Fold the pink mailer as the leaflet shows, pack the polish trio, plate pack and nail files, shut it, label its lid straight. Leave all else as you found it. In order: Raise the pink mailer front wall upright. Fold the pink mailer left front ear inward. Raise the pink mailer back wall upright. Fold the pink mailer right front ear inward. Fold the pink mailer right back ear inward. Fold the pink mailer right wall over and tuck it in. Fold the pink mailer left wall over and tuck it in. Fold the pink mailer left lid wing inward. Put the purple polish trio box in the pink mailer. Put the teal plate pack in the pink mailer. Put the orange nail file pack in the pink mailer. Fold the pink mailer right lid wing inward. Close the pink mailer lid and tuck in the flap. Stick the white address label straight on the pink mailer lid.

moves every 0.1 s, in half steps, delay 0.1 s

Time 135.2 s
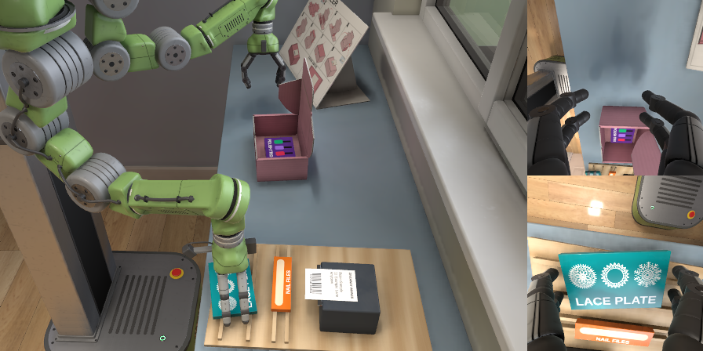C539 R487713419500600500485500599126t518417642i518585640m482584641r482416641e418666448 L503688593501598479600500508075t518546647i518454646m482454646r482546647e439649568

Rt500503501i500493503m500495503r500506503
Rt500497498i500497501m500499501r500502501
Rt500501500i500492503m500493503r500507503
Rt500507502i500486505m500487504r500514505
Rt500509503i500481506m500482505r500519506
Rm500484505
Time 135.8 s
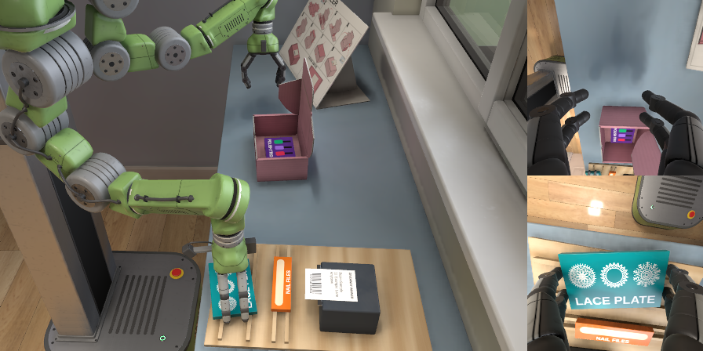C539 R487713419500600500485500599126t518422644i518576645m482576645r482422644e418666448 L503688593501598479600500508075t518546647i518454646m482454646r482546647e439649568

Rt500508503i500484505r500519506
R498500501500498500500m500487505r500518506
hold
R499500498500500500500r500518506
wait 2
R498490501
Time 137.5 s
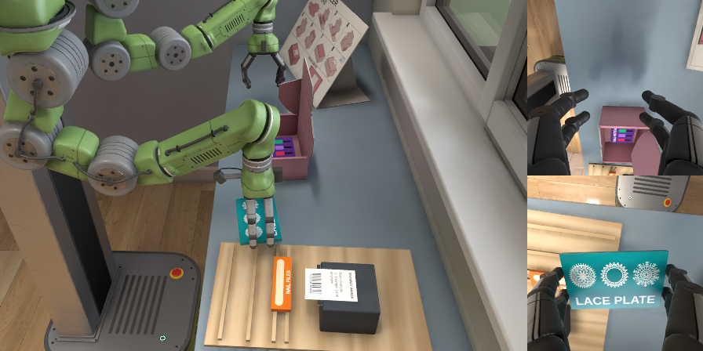C539 R502695456500600499490501599126t518422644i518577645m482577645r482422645e429658453 L503688593501598480600500508075t518546647i518454646m482454646r482546647e439649568

R528486631i500484505m500485505r500518506
R522488632504502498500t500508503i500484505m500485505
R517492634504502498500
R510494635
R508496634
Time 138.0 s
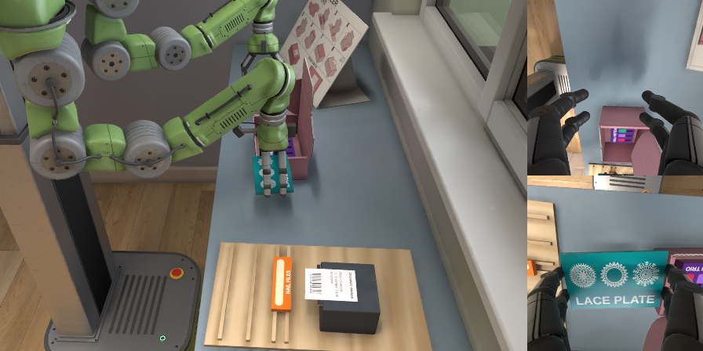C539 R509692492500600499492501600126t518423644i518576646m482576645r482423645e442657466 L503688594501598480600500508075t518546647i518454646m482454646r482546647e439649568

R507498632
R505498633502502499500
R506498635
R506496626
R503496574504500498500
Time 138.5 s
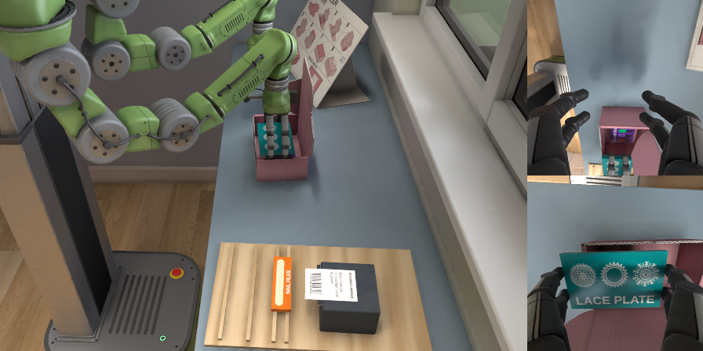C539 R511692530500600498493502600126t518423645i518576646m482576645r482423645e454654486 L503688594502598480600500508075t518546647i518454646m482454646r482546647e438649567

R500496522
R499498498
hold
R498498496502500499500
hold
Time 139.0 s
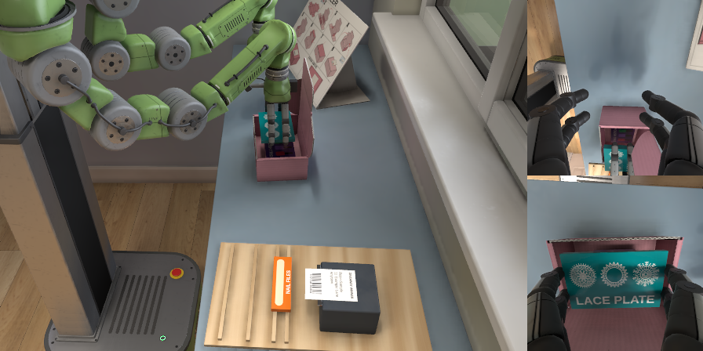C539 R512692540500600500493500600126t518423645i518576646m482576645r482423645e456653492 L503688593502598480600500508075t518546647i518454646m482454646r482546647e438649567

hold
hold
R499496498
hold
R501512497
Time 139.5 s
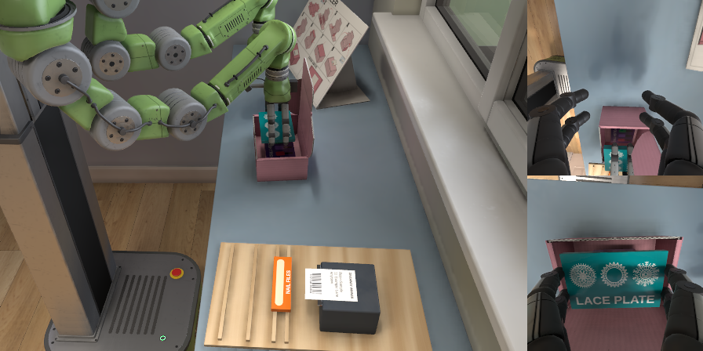C539 R512692540500600500493500600126t518423645i518576646m482576645r482423645e456653492 L503689594501598479600500508075t518546647i518454646m482454646r482546647e438649567

R508540498
R511558499
R511562499
R509554500
R504538498
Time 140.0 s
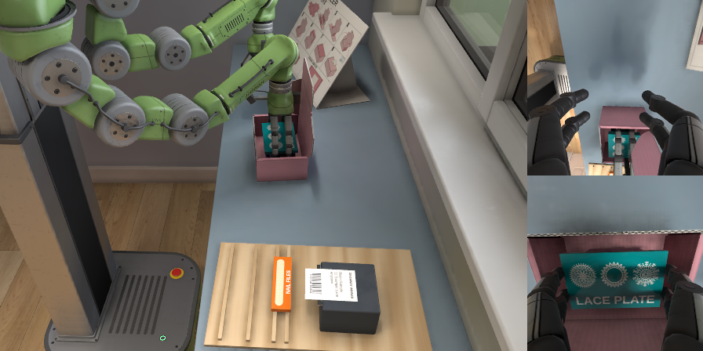C539 R514703540500600500493500600126t518423645i518576646m482576645r482423645e456657492 L503689594501598479600500508075t518546647i518454646m482454646r482546647e438649567

R498522496i500486504r500519505
hold
R497500499
hold
hold
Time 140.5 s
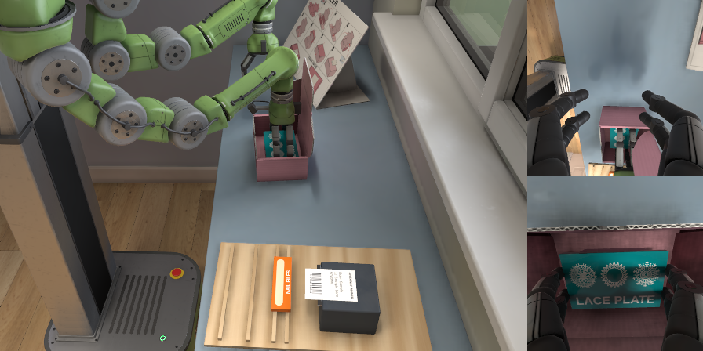C539 R515709540500600500493500600126t518423645i518576645m482576645r482424645e456658491 L503688594502598479600500508075t518546647i518454646m482454646r482546647e438649567

hold
R497498499t500504501i500493502m500493502r500509503
Rt500501500i500500501m500500501r500500501
R497496499t500499500i500501500m500501499r500499499
Rt500498500i500501500m500501499r500499499
R499494498t500498499i500501499m500501498r500499498
R498484496t500498499i500502499m500502499r500498499
